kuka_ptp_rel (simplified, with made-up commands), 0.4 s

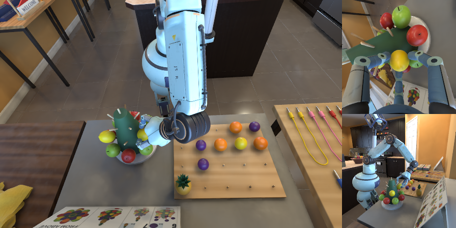R joints 10 41 93 -37 70 -4, 395 -218 910, -48 -51 -72, 78 12 -61, 44, tips 0 -29 146, 27 16 146, -26 15 146. Torso joints 278. Base. Camera 721 -166 1426, -60 10 -80, 25 97 -7

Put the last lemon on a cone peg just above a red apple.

PTP_REL {A1 -0.05, A2 -0.02, A3 -0.07, A4 0.04, A5 0.09, A6 -0.02}
GRIP(56.1)
SET_thumb({thumb_x 0.0, thumb_y -4.3, thumb_z 0.1})
SET_index({index_x 2.4, index_y 1.3, index_z 0.1})
SET_middle({middle_x -3.7, middle_y 2.9, middle_z 0.0})
